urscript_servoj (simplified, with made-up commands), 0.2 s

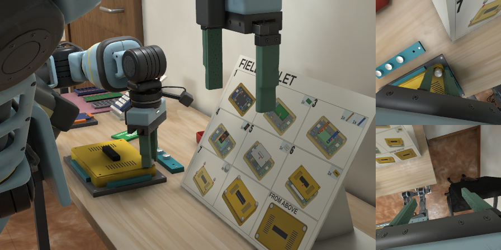R joints 45 132 18 102 138 -103 22, 364 -404 1102, -1 -1 -100, 0 -100 1, 110. L joints 121 40 -78 117 90 -99 34, 462 157 811, 0 1 -100, -68 -74 0, 25. Torso joints 252. Base. Camera 21 -1011 1283, 40 87 -31, 90 -43 -3
right: servoj([0.7814, 2.3068, 0.3150, 1.7814, 2.4079, -1.8014, 0.3770])
right: rq_move(0)
left: servoj([2.1159, 0.6997, -1.3684, 2.0454, 1.5735, -1.7358, 0.5960])
left: rq_move(196)
set_torso([0.252])
set_base([0.000, 0.000, 0.0000])

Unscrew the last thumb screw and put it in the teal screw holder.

right: servoj([0.7825, 2.3071, 0.3151, 1.7805, 2.4081, -1.8025, 0.3766])
left: servoj([2.1198, 0.7012, -1.3710, 2.0484, 1.5740, -1.7326, 0.1179])
